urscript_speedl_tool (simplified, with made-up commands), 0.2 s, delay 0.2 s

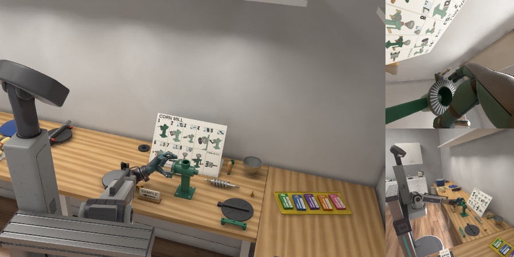R -43 1127 1521, 95 -5 -31, 19 -71 68, 90, tips 12 -13 121, 22 90 123, 5 95 123, -8 29 68, -17 31 60. Base. Camera 1285, 3 51 86, 100 -5 0

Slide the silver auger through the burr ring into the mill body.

speedl(in_tool([-0.015, 0.014, -0.114, 0.02, 0.02, -0.02]), a=5)
rq_move(56)
set_thumb([0.001, 0.007, 0.006])
set_index([-0.003, -0.014, 0.005])
set_middle([0.000, -0.010, 0.000])
set_ring([0.001, 0.000, -0.005])
set_little([0.004, 0.002, -0.007])
set_base([0.000, 0.000, 0.00])
